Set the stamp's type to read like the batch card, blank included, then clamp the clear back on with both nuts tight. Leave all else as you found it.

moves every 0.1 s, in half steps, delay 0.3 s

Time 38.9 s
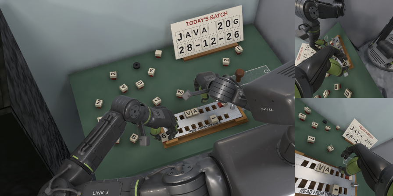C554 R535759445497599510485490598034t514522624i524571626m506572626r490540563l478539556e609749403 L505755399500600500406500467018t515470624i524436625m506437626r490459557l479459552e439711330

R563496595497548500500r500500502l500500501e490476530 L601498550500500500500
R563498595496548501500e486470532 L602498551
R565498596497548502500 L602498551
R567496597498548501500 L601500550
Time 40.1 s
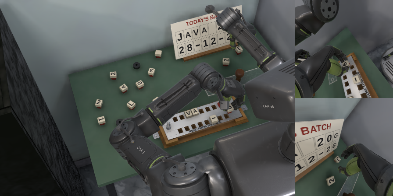C554 R575761506500600499577500564035t514522624i524572626m506572626r490540566l479539560e599724425 L559762428499600499406499467017t515469624i524437625m506437626r490458556l478458551e476727379

R500504497
hold
hold
hold
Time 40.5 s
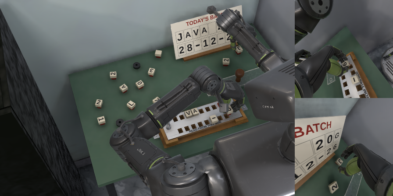C554 R576765508500600500579500561035t514522624i524572626m506572626r490540566l479539560e597721426 L558764428500600500406500467017t515469624i524437625m506437626r490458556l478458551e476728378

hold
hold
R498496497 L498498497
hold
R499496496
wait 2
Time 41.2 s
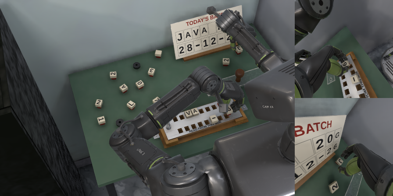C554 R575765508500600500579500561035t514522624i524572626m506572626r490540566l479539560e597721426 L558764428500600500406500467017t515469624i524437625m506437626r490458556l478458551e476728378

hold
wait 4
R502498499 L499500496500504500500
R502500503500498500500 L498500494500506503500t501490497i499506498r500499500l500500499
R504500505 L495500494500506503500
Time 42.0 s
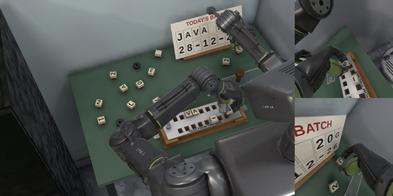C554 R575765508500600500579500561035t514522624i524572626m506572626r490540566l479539560e597722426 L558764428500600500406500467017t515469624i524437625m506437626r490458556l478458551e476728377

R505502504 L498500494500506503500
R503508500 L496506495
R502512499 L500510497
R500514497 L499516498
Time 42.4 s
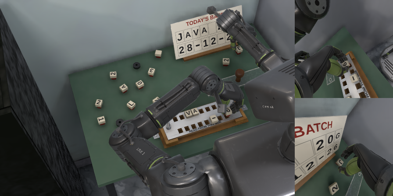C554 R576766509500600500578500562035t514522624i524572626m506572626r490540566l479539560e596721426 L557764427498600500404498471017t515470624i524437625m506437626r490457556l478458551e476728378

R500512497t501505500i500494500m500494500 L500518497
R499508496 L500516497
R499504496t500505500i500494500m500494500 L499510498
Rt500504500i500494500m500494500 L499504498
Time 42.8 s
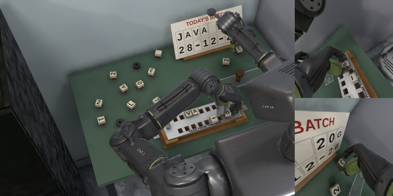C554 R576769510500600500578500562034t514522624i524571626m506572626r490540566l479539560e596720426 L557767427498600499404498472017t515470624i524437625m506437625r490457556l478458551e476728377

Rt500504500i500494500m500494500
Rt500502500m500494500
Rt500500499i499499499m500494499
Rt501505499i499496499m500498499
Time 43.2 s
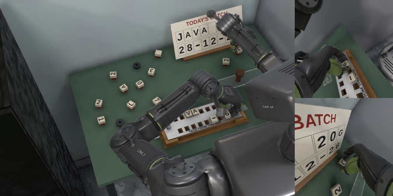C554 R576770510500600500578500562021t515528625i524564626m506564626r490540566l479539560e596721426 L557770427498600499404498472017t515470624i524437625m506437625r490457556l478458551e476730377

Rt501510497i499495498m500498498r500500498l500500498
R500496497500498500500t501515497i499493499m500497498r500500497 Lt501492498i499504499m500505498
R497486492500496500500i499493498m499495498r500500497l501500497 Lt500497500i500501500m500502500
R492472486501490502500r500500497 Lt500501500i500499500m500499500
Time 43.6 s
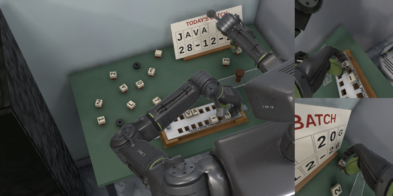C554 R576770510500600500578500562019t515527625i524562626m507560626r490540566l479539560e596721426 L557770427498600499404498472017t515470624i524437625m506437625r490457556l478458551e476730377

R480446473501476502500r500500497l501501497 Lt500503500i500497500m500497500
R469426458500462500500r500500497e539532489 L500496497t500504500i500496500m500495500
R459432444499448498500 L498486497
R451450434499438498500r500501497l500500498 L492472499500498500500t500502500m500496500r500502502l500501501
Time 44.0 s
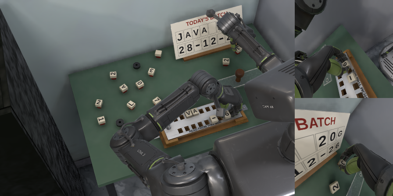C554 R575766508499600500574500567017t514529625i524562626m506561626r490540562l479539557e598723425 L557770427498600499404498472020t515471624i524436625m506436626r490457556l478458551e476730377

R446472430498436501500 L470456503500492500500i500499500m500498499r500501504l501502505e473476500
R445490431498434501500e540526483 L445444506500484500500t500504500i500496500m500496499r500503505l501501504
R445498431498434501500r500501498l500501498e539520486 L417456512502476499500r500501506l500500504
R445500431498434501500 L398480513500472497500l500501504
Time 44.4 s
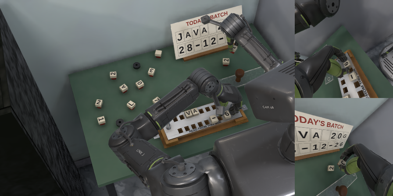C554 R565754495500600501541499591017t514529625i524562626m506561626r490541559l479540554e606732421 L556766427498600499405498470028t515474624i524432625m506431626r490458557l478459551e475729377

R445498431498434501500 L386492514499470498500r500499503l501501504
R446498430497434500500r499501499l500501499 L383496514500468500500r500500502
R447498432498436501500 L385496515500468500500r500500502
R449498433498436501500 L386498517500468500500l500500501
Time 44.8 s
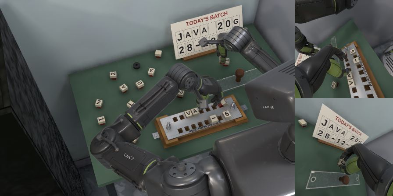C554 R553754480500600501492499600017t514529625i524562626m506561626r490541557l478541552e614737417 L537759430499600499412499453035t515478624i524428625m506428625r490460564l478461557e464724371

R449500433498436501500 L387498516500470500500
R449500433498434501500 L386498514500470500500
R447498432498434501500 L385498515503468500500
R447496432498436501500 L387498516503468500500
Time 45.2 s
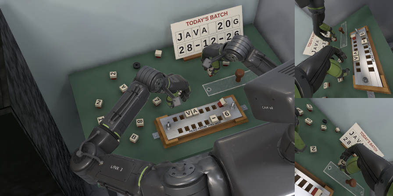C554 R542753465500600500446500584017t514529625i524562626m506561626r490542556l478542551e617739415 L511758433499600499426499433035t515478624i524428625m506428625r490460566l479461559e452721359

R447498432498436501500 L387496516500468500500
R449498433498436501500 L387496516500468500500
R449498433500434500500 L387496516501468502500
R449498433500434500500 L389496515501470502500e488482487
